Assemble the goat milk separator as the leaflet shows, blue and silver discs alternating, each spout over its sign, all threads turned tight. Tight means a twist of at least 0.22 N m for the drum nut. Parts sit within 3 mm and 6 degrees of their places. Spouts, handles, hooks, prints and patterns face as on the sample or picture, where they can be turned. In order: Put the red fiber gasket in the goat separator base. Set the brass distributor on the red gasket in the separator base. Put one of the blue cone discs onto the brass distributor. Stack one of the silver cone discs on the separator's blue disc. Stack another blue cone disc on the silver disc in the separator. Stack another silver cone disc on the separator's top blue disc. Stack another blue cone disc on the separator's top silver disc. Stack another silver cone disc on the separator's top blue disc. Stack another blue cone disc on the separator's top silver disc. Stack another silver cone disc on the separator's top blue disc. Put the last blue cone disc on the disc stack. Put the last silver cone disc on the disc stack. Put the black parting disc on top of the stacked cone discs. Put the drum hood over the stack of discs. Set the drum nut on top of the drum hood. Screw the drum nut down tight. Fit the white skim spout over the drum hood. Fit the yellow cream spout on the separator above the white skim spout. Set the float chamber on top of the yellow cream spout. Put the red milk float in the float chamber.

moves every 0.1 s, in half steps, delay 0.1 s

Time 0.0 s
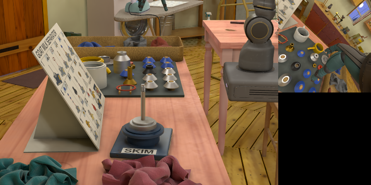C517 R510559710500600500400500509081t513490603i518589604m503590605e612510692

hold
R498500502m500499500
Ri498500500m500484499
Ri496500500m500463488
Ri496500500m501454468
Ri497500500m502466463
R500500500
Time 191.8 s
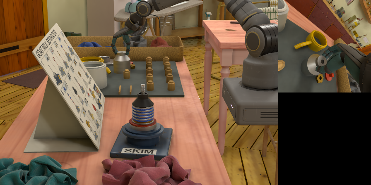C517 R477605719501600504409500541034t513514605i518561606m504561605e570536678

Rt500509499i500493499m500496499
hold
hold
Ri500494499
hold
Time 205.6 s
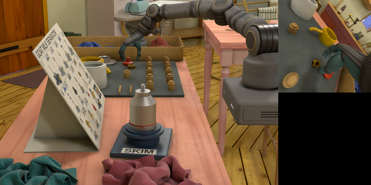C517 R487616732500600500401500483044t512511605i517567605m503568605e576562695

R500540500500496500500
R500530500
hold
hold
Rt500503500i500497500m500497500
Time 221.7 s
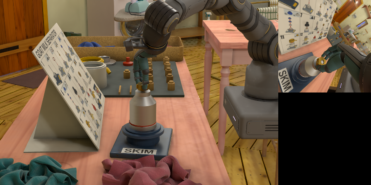C517 R499585541500600500471500596030t513517605i518560605m503560604e557534578

Ri500505500
hold
R500500502500494500500t499499500m500502501
R498500502498458500500
R498498500498412500500e533434559
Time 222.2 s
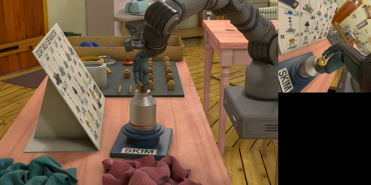C517 R499585540500600500466500594039t513513605i518565605m503565605e558533579

R498498500500376500500
R502498498500356500500
R502498498500348500500
R504498499500346500500
R504498500500348502500
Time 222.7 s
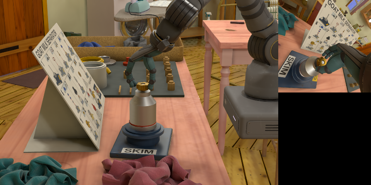C517 R498585540501600500408501540040t513513605i518565605m503565605e566521592

R504498500500350502500
R502498500498354502500e513486572
R500498500498356502500
R498496500496356501500
R496492500494354503500
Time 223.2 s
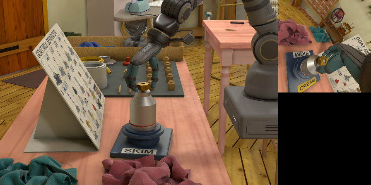C517 R500587539502600503423503436040t513513605i518565605m503565605e570516610

R496486501492350501500
R496486503492346501500
R497490506494346499500
R499496508496344500500t500502500m500499500
R499500506498346498500i500495500m500495500
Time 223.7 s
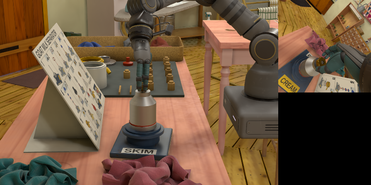C517 R500585539499600501505501400040t513513605i518565605m503565605e550532623

R501504506498346498500
R503504506500374496500m500495500
R503504504500418496500i500496500m500495500
R503502504t500503499i500499500m501500500
Rt500507499i500498500m500500499
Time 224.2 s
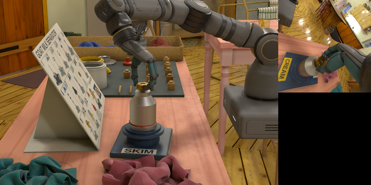C517 R500585540500600499578500437032t513514605i518559605m503558605e537550604

Rt501511498i500496499m500499499
Rt500506499i500498499m500499499
R502498500500528500500m500499500e501490542
R502498498500574500500t501505499
R500496498500616500500t501507499
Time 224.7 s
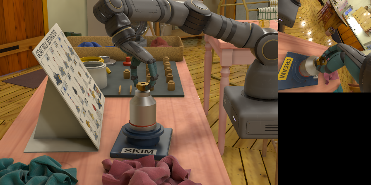C517 R500585540500600500576500435029t512517604i518557604m503559605e537551602

R500496498498640500500i500499500
R500498498498650500500t500508499i500498500m500498500
R500500498496652500500e601384559
R500500498496652500500t501509499i499497500m500498500
R500502498498652500500t501511498m500498499
